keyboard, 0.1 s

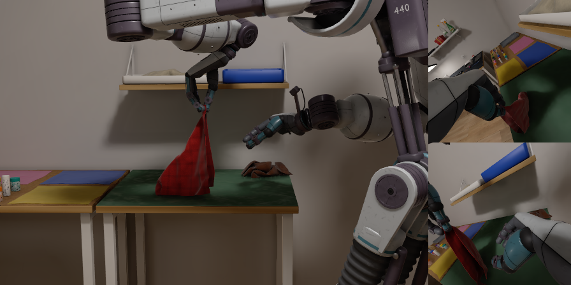R 110 270 1897, -85 53 -3, -4 -1 100, 33, tips 22 31 153, 30 84 155, 6 84 154. L -37 158 1896, 0 100 -7, 100 0 1, 0, tips 22 -48 154, 30 -66 156, 6 -60 154. Base. Camera 1202, 0 14 99, 100 1 0

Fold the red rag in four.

L> d6 f1 q1
